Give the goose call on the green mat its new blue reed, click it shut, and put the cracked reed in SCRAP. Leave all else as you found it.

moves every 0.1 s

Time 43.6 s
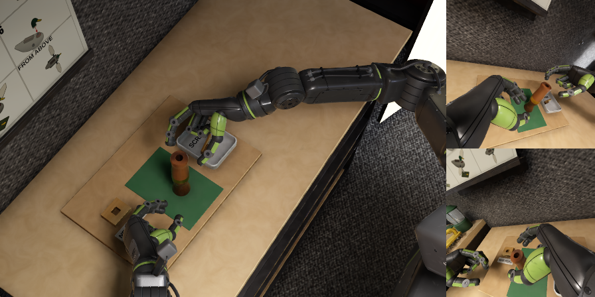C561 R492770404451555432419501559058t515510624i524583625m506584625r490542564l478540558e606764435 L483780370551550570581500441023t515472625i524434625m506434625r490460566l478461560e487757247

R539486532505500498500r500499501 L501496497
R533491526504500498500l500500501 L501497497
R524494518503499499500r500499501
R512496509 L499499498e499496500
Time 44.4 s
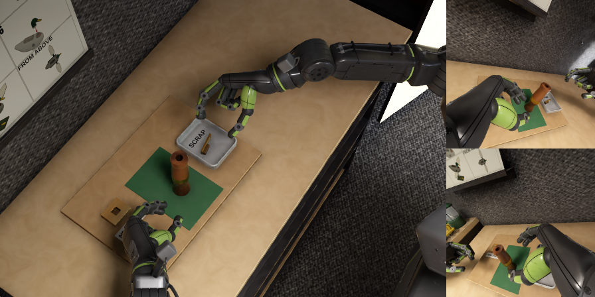C561 R505767415453560435419500559058t515510624i524582625m506583625r490540566l478539559e622756438 L483780370551550570581500441023t515472625i524434625m506434625r490460566l478461560e487755246

hold
hold
hold
hold
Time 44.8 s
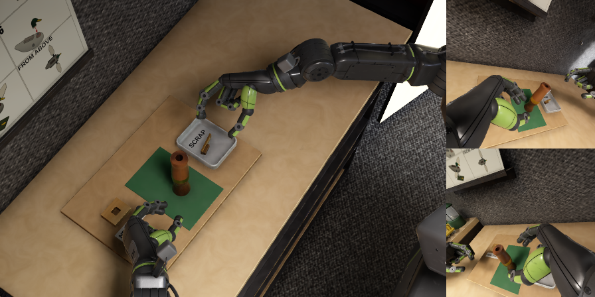C561 R505767415453560435419500559058t515510624i524582625m506583625r490540566l478539559e622756438 L483780370551550570581500441023t515472625i524434625m506434625r490460566l478461560e486755246

hold
hold
hold
hold
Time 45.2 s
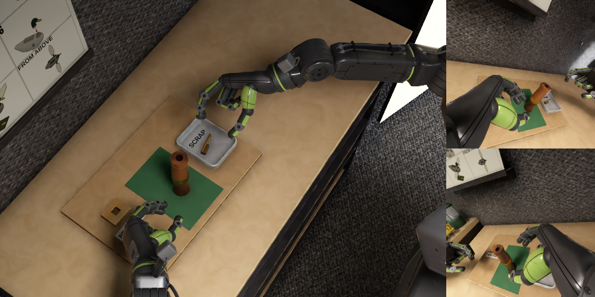C561 R505767415453560435419500559058t515510624i524582625m506583625r490540566l478539559e622756438 L483780370551550570581500441023t515472625i524434625m506434625r490460566l478461560e487755246

done
